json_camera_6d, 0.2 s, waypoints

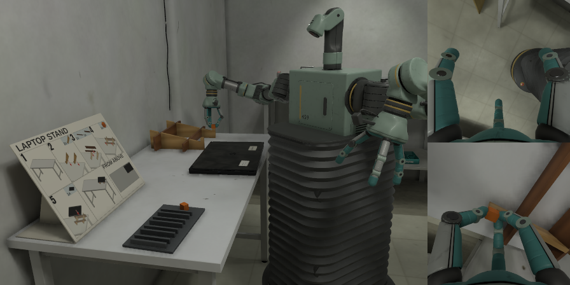R -14 -93 1936, -2 100 9, -97 -4 25, 10, tips 0 -29 145, 5 2 147, -4 2 147. L 378 73 890, -30 93 23, -63 -37 68, 142, tips 0 82 147, 70 -41 147, -71 -41 146. Base. Camera 1245, -5 -96 -27
{"right": {"position": [-0.014, -0.093, 1.936], "rotation": [-0.250, 0.085, -0.964, -0.968, -0.041, 0.247], "gripper": 0.010, "thumb": [0.000, -0.029, 0.145], "index": [0.005, 0.002, 0.147], "middle": [-0.004, 0.002, 0.147]}, "left": {"position": [0.378, 0.073, 0.890], "rotation": [-0.719, -0.059, -0.693, -0.629, -0.369, 0.684], "gripper": 0.142, "thumb": [0.000, 0.082, 0.147], "index": [0.070, -0.041, 0.147], "middle": [-0.071, -0.041, 0.146]}, "base": [0.000, 0.000, 0.000]}

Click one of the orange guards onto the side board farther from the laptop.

{"right": {"position": [-0.014, -0.082, 1.938], "rotation": [-0.250, 0.086, -0.964, -0.968, -0.042, 0.247], "gripper": 0.047, "thumb": [0.000, 0.007, 0.124], "index": [-0.037, -0.021, 0.095], "middle": [0.038, -0.022, 0.094]}, "left": {"position": [0.378, 0.073, 0.890], "rotation": [-0.719, -0.058, -0.693, -0.629, -0.369, 0.684], "gripper": 0.142, "thumb": [0.000, 0.082, 0.147], "index": [0.071, -0.041, 0.147], "middle": [-0.071, -0.041, 0.146]}, "base": [0.000, 0.000, 0.000]}
